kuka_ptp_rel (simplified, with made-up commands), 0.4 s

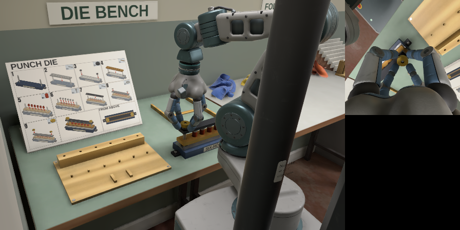R joints 10 -36 -29 139 0 70 17, 391 52 108, 0 0 -100, 99 15 0, 35, tips 0 -27 157, 27 0 157, 0 27 158, -27 0 158. Torso joints 496. Base. Camera -296 411 514, 81 -37 -44, -40 -92 4

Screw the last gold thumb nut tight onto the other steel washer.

PTP_REL {A1 6.82, A2 -10.83, A3 3.38, A4 -2.27, A5 -0.29, A6 -1.16, A7 -43.62}
GRIP(35.6)
